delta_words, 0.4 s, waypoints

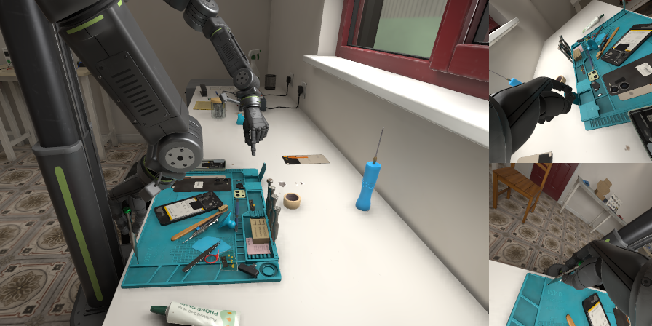R -200 334 393, -6 100 -4, -96 -4 27, 3, tips 12 31 104, 20 46 106, 5 47 105, -8 34 52, -18 34 47. L 26 338 781, -6 100 -1, -38 -1 92, 0, tips 28 -65 79, 24 -89 104, 5 -33 54, -8 -32 49, -18 -31 46. Base. Camera 1180, 1 45 89, 100 -2 0

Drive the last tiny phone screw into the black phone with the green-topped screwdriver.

R left 1 up 10 close 3t500503499i500498499m500499500r500500500l500500500 L right 0 tipaway 0t500500500i500497498m500500500r500500500l500500500 B500500500
